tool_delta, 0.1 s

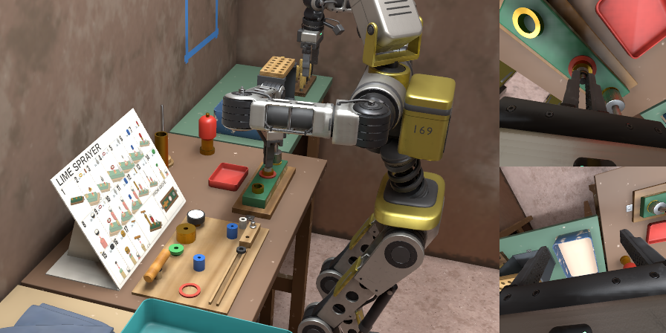R 215 741 2066, 0 100 0, -30 0 -95, 110. L 86 929 1780, 0 100 0, -25 0 97, 11. Base. Camera 1021, 2 47 88, 100 -4 0

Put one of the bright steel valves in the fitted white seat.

R500500500 L500500500500500500515 B500500500
